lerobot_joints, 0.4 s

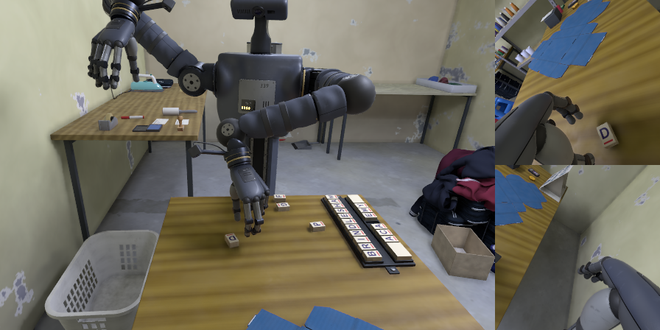R joints -7 132 31 113 111 -61 43, 478 -274 366, 0 0 -100, 100 0 0, 96, tips 15 -12 123, 21 106 124, 4 106 125, -13 107 122, -28 104 102. L joints 95 10 -110 95 62 -92 125, 543 27 53, 0 1 -100, -80 -59 0, 53, tips 15 -13 125, 24 -81 126, 6 -81 125, -10 -40 66, -22 -39 60. Torso joints 647. Base. Camera 1180 111 465, -92 -12 -38, -14 99 3
{"right_j1.pos": -7.5, "right_j2.pos": 132.0, "right_j3.pos": 30.5, "right_j4.pos": 112.6, "right_j5.pos": 111.0, "right_j6.pos": -60.5, "right_j7.pos": 43.5, "right_grip.pos": 100, "right_thumb_x.pos": 15.0, "right_thumb_y.pos": -12.0, "right_thumb_z.pos": 123.1, "right_index_x.pos": 21.1, "right_index_y.pos": 105.6, "right_index_z.pos": 124.2, "right_middle_x.pos": 4.0, "right_middle_y.pos": 106.3, "right_middle_z.pos": 125.3, "right_ring_x.pos": -12.5, "right_ring_y.pos": 106.7, "right_ring_z.pos": 121.6, "right_little_x.pos": -28.1, "right_little_y.pos": 104.4, "right_little_z.pos": 102.2, "left_j1.pos": 95.0, "left_j2.pos": 10.1, "left_j3.pos": -109.7, "left_j4.pos": 95.2, "left_j5.pos": 62.1, "left_j6.pos": -91.7, "left_j7.pos": 124.9, "left_grip.pos": 56, "left_thumb_x.pos": 14.9, "left_thumb_y.pos": -12.6, "left_thumb_z.pos": 124.8, "left_index_x.pos": 24.3, "left_index_y.pos": -80.9, "left_index_z.pos": 125.7, "left_middle_x.pos": 6.4, "left_middle_y.pos": -81.1, "left_middle_z.pos": 125.5, "left_ring_x.pos": -10.0, "left_ring_y.pos": -39.9, "left_ring_z.pos": 66.2, "left_little_x.pos": -21.5, "left_little_y.pos": -38.7, "left_little_z.pos": 59.6, "t1.pos": 646.6, "forward.pos": 0.0, "left.pos": 0.0, "turn_left.pos": 0.0}

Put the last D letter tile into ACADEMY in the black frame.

{"right_j1.pos": -7.4, "right_j2.pos": 132.0, "right_j3.pos": 30.5, "right_j4.pos": 112.6, "right_j5.pos": 111.1, "right_j6.pos": -60.5, "right_j7.pos": 43.4, "right_grip.pos": 100, "right_thumb_x.pos": 14.9, "right_thumb_y.pos": -12.0, "right_thumb_z.pos": 123.1, "right_index_x.pos": 21.1, "right_index_y.pos": 105.6, "right_index_z.pos": 124.3, "right_middle_x.pos": 3.9, "right_middle_y.pos": 106.3, "right_middle_z.pos": 125.3, "right_ring_x.pos": -12.6, "right_ring_y.pos": 106.7, "right_ring_z.pos": 121.6, "right_little_x.pos": -28.2, "right_little_y.pos": 104.3, "right_little_z.pos": 102.2, "left_j1.pos": 93.1, "left_j2.pos": 7.0, "left_j3.pos": -109.9, "left_j4.pos": 90.7, "left_j5.pos": 59.5, "left_j6.pos": -87.9, "left_j7.pos": 120.4, "left_grip.pos": 56, "left_thumb_x.pos": 14.7, "left_thumb_y.pos": -12.8, "left_thumb_z.pos": 124.8, "left_index_x.pos": 24.2, "left_index_y.pos": -81.1, "left_index_z.pos": 125.7, "left_middle_x.pos": 6.3, "left_middle_y.pos": -81.8, "left_middle_z.pos": 125.2, "left_ring_x.pos": -10.1, "left_ring_y.pos": -40.2, "left_ring_z.pos": 65.7, "left_little_x.pos": -21.3, "left_little_y.pos": -38.7, "left_little_z.pos": 59.8, "t1.pos": 646.8, "forward.pos": 0.0, "left.pos": 0.0, "turn_left.pos": 0.0}
